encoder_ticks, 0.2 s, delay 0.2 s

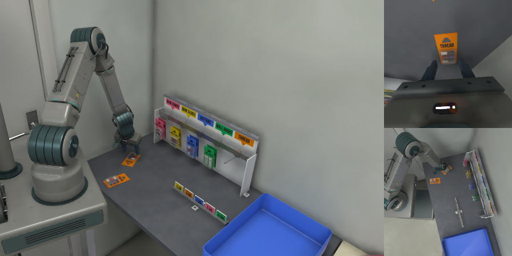R joints -57 50 -16 121 -46 -15 -129, 417 335 53, 25 24 -94, -70 71 0, 55. Torso joints 609. Base. Camera -15 -847 906, 47 73 -50, 86 -50 8
1403,2622,1869,3419,1523,1878,581,55,609,0,0,2048

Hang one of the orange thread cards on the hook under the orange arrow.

1415,2623,1881,3418,1542,1883,553,55,609,0,0,2048
